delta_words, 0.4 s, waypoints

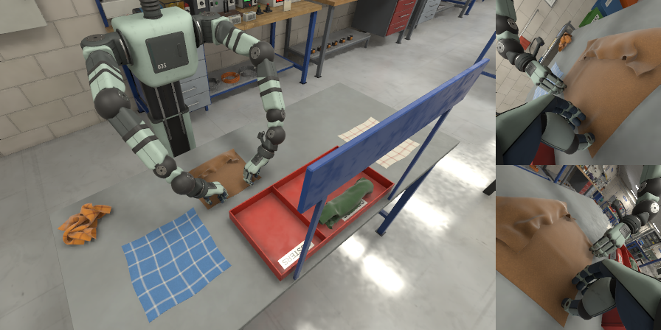R -130 757 554, 0 100 0, 81 0 58, 26, tips 13 20 104, 18 59 105, 3 59 105, -10 57 102. L 9 757 661, 0 100 -1, 80 1 60, 24, tips 13 -21 104, 17 -57 106, 3 -57 106, -11 -57 102. Base. Camera 770, -1 72 69, 100 1 0

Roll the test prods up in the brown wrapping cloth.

R left 1 down 4 tipaway 0 close 12t500505500i500492500m500494500r500491500 L right 1 down 5 away 1 tipaway 1 close 12t500494500i500504499m500509500r500508500 B500500500
